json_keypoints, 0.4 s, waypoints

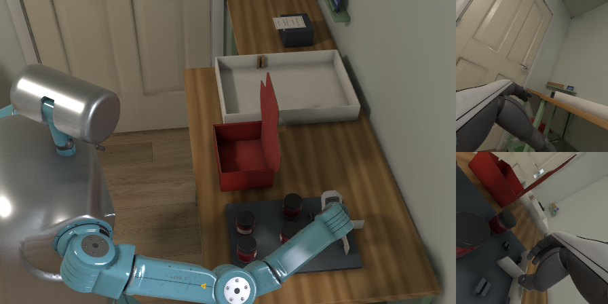R 729 -179 866, 33 5 -94, 37 91 18, 34, tips 15 22 125, 22 71 125, 4 71 126. L 228 480 748, 95 -25 -21, -32 -85 -42, 96, tips 15 12 123, 21 -106 124, 4 -106 125. Base. Camera 139 -880 2049, 25 63 -73, 93 -36 1
{"right": {"points": [689.1, -185.0, 978.8, 719.2, -203.4, 860.9, 739.3, -154.2, 870.8], "thumb": [15.4, 22.2, 124.5], "index": [21.7, 71.0, 125.5], "middle": [3.7, 71.4, 125.5]}, "left": {"points": [114.8, 510.1, 772.6, 210.0, 430.8, 723.7, 246.6, 529.7, 771.9], "thumb": [15.1, 11.9, 123.1], "index": [21.2, -105.6, 124.3], "middle": [4.1, -106.1, 125.3]}, "base": [0.0, 0.0, 0.000]}

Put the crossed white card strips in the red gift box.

{"right": {"points": [706.0, -199.1, 983.5, 716.2, -203.8, 861.0, 755.5, -169.5, 874.8], "thumb": [15.6, 21.9, 124.6], "index": [21.6, 71.1, 125.5], "middle": [3.7, 71.5, 125.5]}, "left": {"points": [114.9, 510.1, 772.6, 210.1, 430.7, 723.7, 246.7, 529.7, 771.8]}, "base": [0.2, -0.1, 0.000]}
